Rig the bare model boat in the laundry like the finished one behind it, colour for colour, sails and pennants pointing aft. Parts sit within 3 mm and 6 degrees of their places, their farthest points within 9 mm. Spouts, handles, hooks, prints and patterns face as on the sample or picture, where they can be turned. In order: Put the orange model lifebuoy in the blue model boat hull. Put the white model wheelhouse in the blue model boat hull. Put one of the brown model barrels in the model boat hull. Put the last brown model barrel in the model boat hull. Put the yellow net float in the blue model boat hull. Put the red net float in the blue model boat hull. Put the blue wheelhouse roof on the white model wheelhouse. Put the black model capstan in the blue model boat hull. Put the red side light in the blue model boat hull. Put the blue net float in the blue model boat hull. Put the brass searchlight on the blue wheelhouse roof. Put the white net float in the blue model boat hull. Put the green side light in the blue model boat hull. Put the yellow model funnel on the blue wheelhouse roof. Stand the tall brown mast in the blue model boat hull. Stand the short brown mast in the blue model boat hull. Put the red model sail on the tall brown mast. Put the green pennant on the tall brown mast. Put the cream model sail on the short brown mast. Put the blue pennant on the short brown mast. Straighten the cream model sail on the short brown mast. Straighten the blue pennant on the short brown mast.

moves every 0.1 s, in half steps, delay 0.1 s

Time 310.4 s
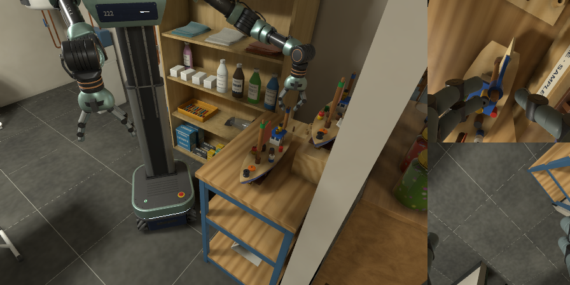C538 R415609400500600500598500521126t500425646i512574647m488574647e386570472 L580639490496600499597503474034t500526645i512475647m488475646e533565552

L497468503
hold
hold
hold
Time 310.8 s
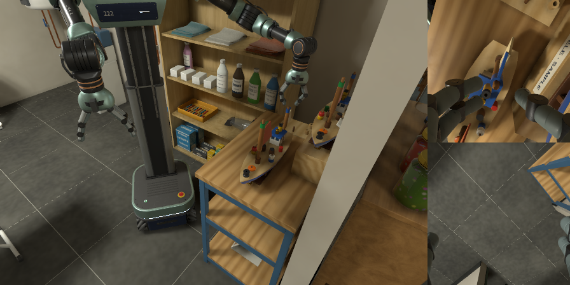C538 R415609400500600500598500521126t500425646i512574647m488574647e386570472 L580633490496600499596503474034t500526645i512475647m488475646e536561555

L496500502500496500500
L496504502500490500500
L496506502500488500500
L496510502500488500500
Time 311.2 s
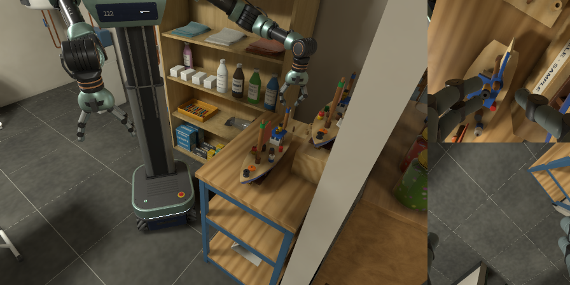C538 R415609400500600500598500521126t500425646i512574647m488574647e386570472 L580634490496600499598504478034t500526645i512475647m488475646e535562554

L494518503501492499500
L496524504501496499500
L497528503500498500500
L496524502
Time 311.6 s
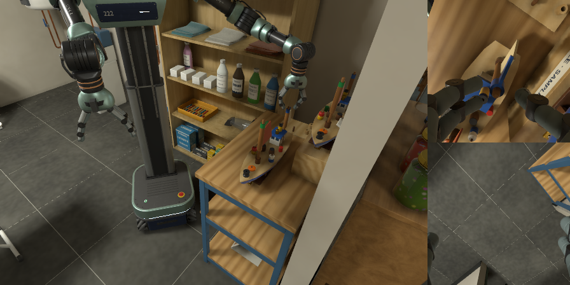C538 R415609400500600500598500521126t500425646i512574647m488574647e386570472 L580638490496600499599504483034t500526645i512475647m488475646e534564553

L496514502
hold
hold
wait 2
Lt500497500i500504500m500504500
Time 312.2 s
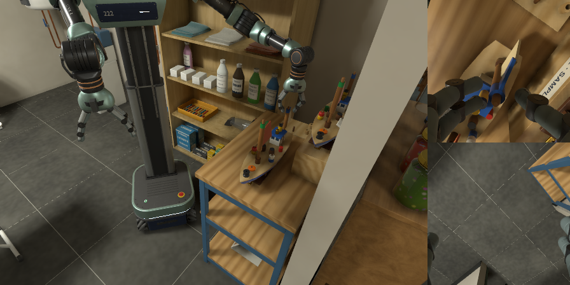C538 R415609400500600500598500521126t500425646i512574647m488574647e386570472 L580641490496600499599504484034t500526645i512475647m488475646e533566552

Lt500496500i500505500
Li500505500m500504500
Lt500496500i500505500m500504500
Lt500496500i500505500m500504500
Lt500496500i500505500m500504500
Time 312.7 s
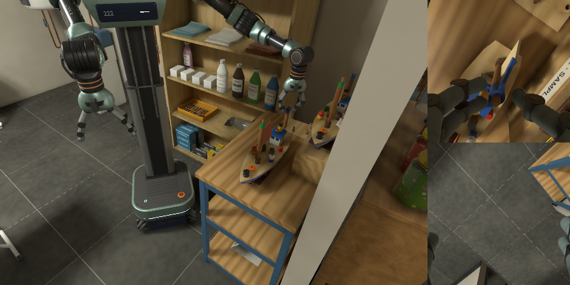C538 R415609400500600500598500521126t500425646i512574647m488574647e386570472 L580641490496600499599504484025t500522645i512480647m488480646e533566552

Lt500496500i500505500m500504500
Lt500496500i500505500m500504500
Lt500496500i500505500m500504500
Lt500496500i500505500m500504500
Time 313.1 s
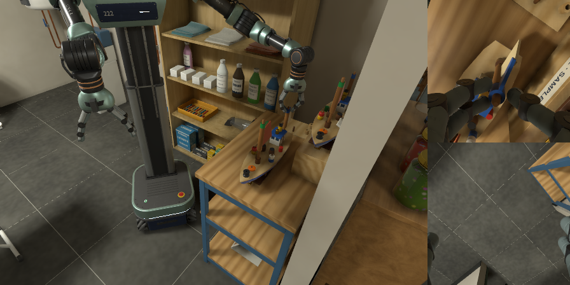C538 R415609400500600500598500521126t500425646i512574647m488574647e386570472 L580641490496600499599504484015t500517645i512486647m488484646e533566552

Lt500496500i500505500m500504500
Lt500496500i500505500m500505500
Lt500501500i500500499m500505500
Lt500498499i500503498m500501499
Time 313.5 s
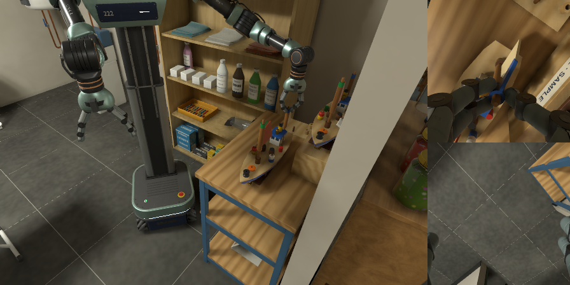C538 R415609400500600500598500521126t500425646i512574647m488574647e386570472 L580641490496600499599504484008t500514646i512490647m488488647e533566552

Lt500494497i500505497m500503498
Lt500493497i500505498
hold
hold
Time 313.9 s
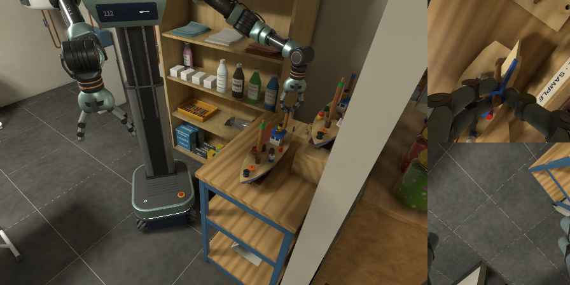C538 R415609400500600500598500521126t500425646i512574647m488574647e386570472 L580641490496600499599504484007t500514645i512490646m488489646e533566552

L497496503500504500500
L497496503500508500500
L497496503500510500500
L497498503500510500500
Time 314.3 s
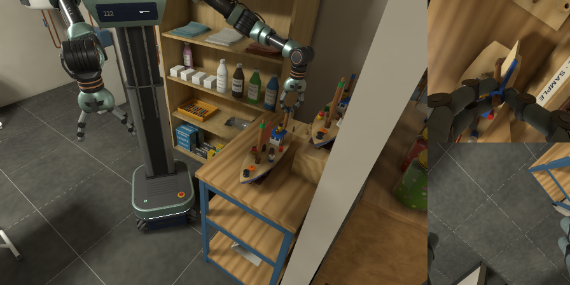C538 R415609400500600500598500521126t500425646i512574647m488574647e386570472 L580641490496600499598504481007t500513645i512490646m488489646e533566551

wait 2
L497496503
hold
Lt500496499i500503499
Lt500499500i500501500m500501500
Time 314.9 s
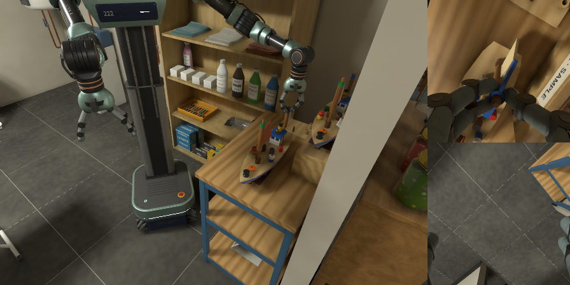C538 R415609400500600500598500521126t500425646i512574647m488574647e386570472 L580641490496600499597504477007t500513645i512490646m488489646e533566551

Lt500501500i500499500m500499500
Lt500502500i500498500m500498500
Lt500503500i500497500m500496500
Lt500504500i500495500m500495500
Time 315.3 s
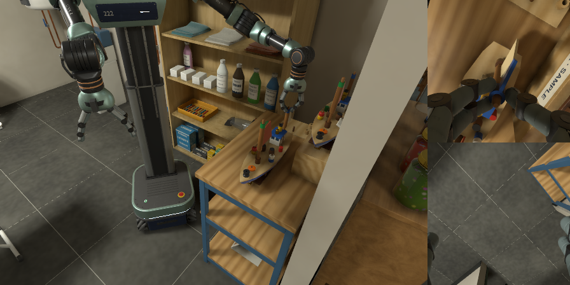C538 R415609400500600500598500521126t500425646i512574647m488574647e386570472 L580641490496600499597504477009t500515645i512489647m488488647e533566551

Lt500510500i500487500m500489500
Lm500490500
hold
hold
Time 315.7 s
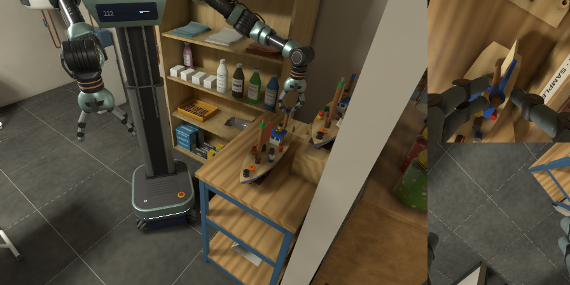C538 R415609400500600500598500521126t500425646i512574647m488574647e386570472 L580641490496600499597504477027t500523645i512479647m488479646e533566551

L497494503
L497478503
L497460503
L496454502
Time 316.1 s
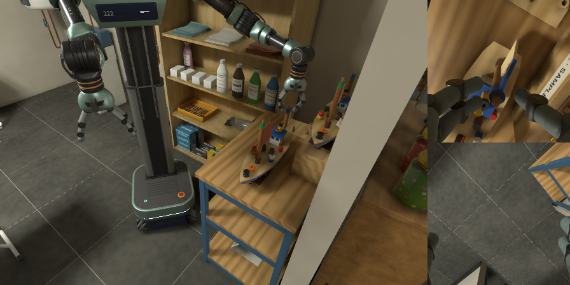C538 R415609400500600500598500521126t500425646i512574647m488574647e386570472 L580641490496600499597504477033t500526645i512475647m488475646e533566552

L496460502
L497476503
hold
hold
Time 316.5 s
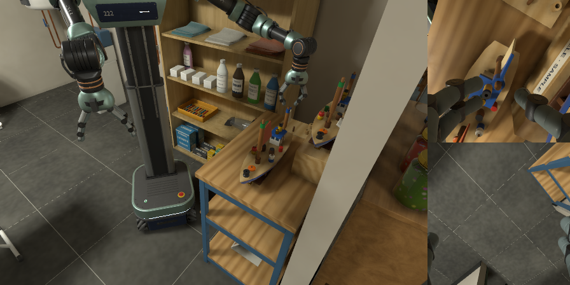C538 R415609400500600500598500521126t500425646i512574647m488574647e386570472 L580632490496600499597504477033t500526645i512475647m488475646e536561554

hold
L485490510501500501500t500505500i500495500m500496500
L472486521504500504500t500506500i500494500m500494500
L456490535506500508500
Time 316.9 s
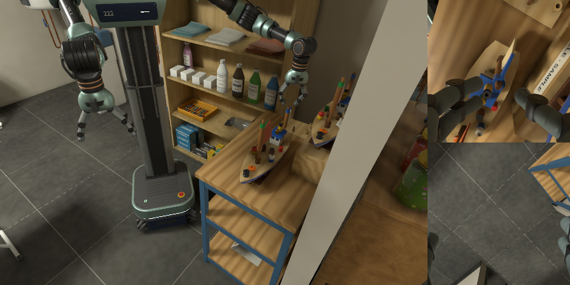C538 R415609400500600500598500521126t500425646i512574647m488574647e386570472 L579632491495600500597505477035t500526645i512475647m488475647e536561555

L442498547509500514500
L431506556510500515500
L425510559512500517500
L423516562513502518500
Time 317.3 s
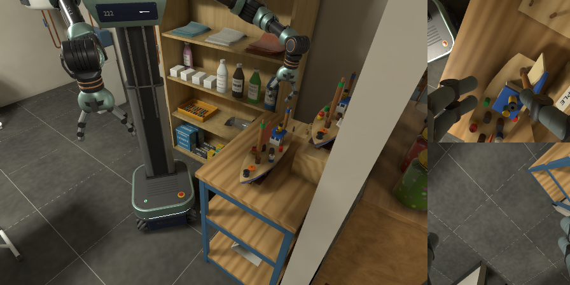C538 R415609400500600500598500521126t500425646i512574647m488574647e386570472 L568632499488599506596513477045t500531645i512470647m488469647e539553564

L425520559512502517500
L435524552512500514500
L448528541509500511500
L464530529506500508500
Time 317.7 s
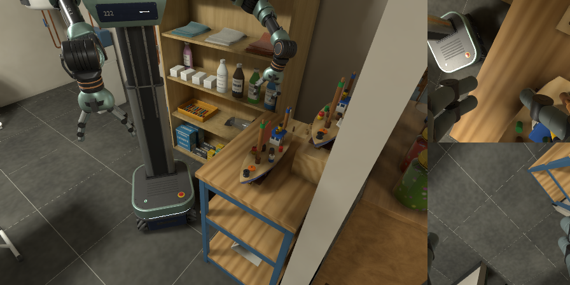C538 R415609400500600500598500521126t500425646i512574647m488574647e386570472 L554637511477596515594526478045t500532645i512469647m488469647e540545569

L481526518
L490514507501500501500
hold
hold
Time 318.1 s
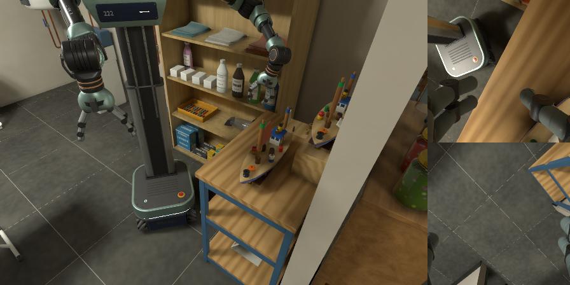C538 R415609400500600500598500521126t500425646i512574647m488574647e386570472 L549643515473595517593530479045t500532645i512469647m488469647e538551571

hold
hold
hold
hold
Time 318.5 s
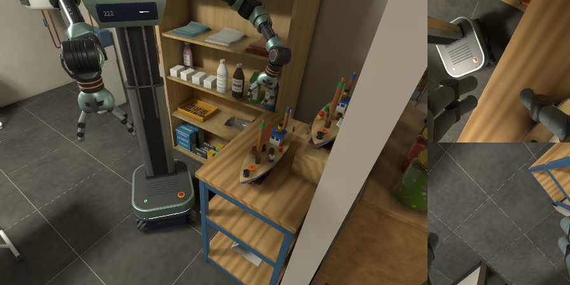C538 R415609400500600500598500521126t500425646i512574647m488574647e386570472 L549642515473595518593530479045t500532645i512469647m488469647e538551571

hold
hold
hold
hold
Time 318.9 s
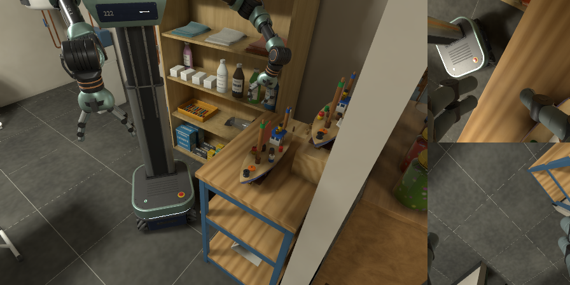C538 R415609400500600500598500521126t500425646i512574647m488574647e386570472 L549642515473595518593530479045t500532645i512469647m488469647e538551571

done
